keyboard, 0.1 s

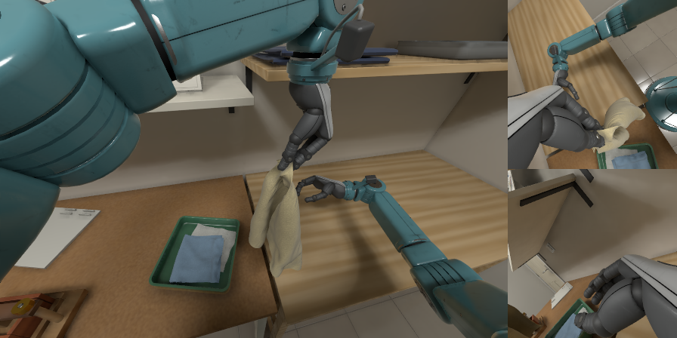R 162 402 378, -84 10 -53, -53 0 85, 25, tips 15 27 125, 21 67 125, 4 67 125. L 59 181 243, -52 82 -24, -74 -58 -34, 0, tips 14 -43 125, 22 -51 126, 4 -49 124. Base. Head -12 38. Camera 591, 0 62 79, 100 0 0

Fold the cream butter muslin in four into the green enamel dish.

R> a1 L> e2
